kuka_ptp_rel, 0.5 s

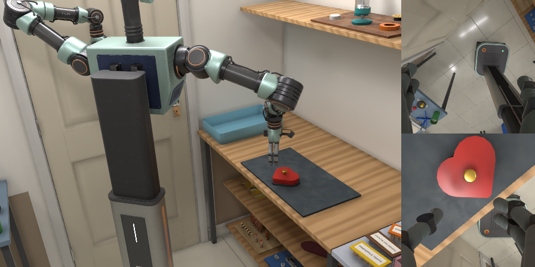R joints -37 73 111 -121 61 23, 303 -467 944, 2 -2 -100, -100 -2 -2, 66, tips 0 -42 146, 12 41 147, -12 42 147. L joints 14 125 137 -55 75 -52, 314 325 1324, 0 0 -100, 0 -100 0, 126, tips 0 75 145, 12 -74 147, -12 -74 147. Torso joints 886. Base. Camera -1311 -732 1852, 85 32 -43, 31 -95 -8

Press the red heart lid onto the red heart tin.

R: PTP_REL {A1 0.10, A2 1.67, A3 6.18, A4 -1.07, A5 2.74, A6 6.13}
R: GRIP(79.8)
L: PTP_REL {A1 -0.19, A2 0.59, A3 0.02, A4 0.32, A5 -0.50, A6 -0.21}
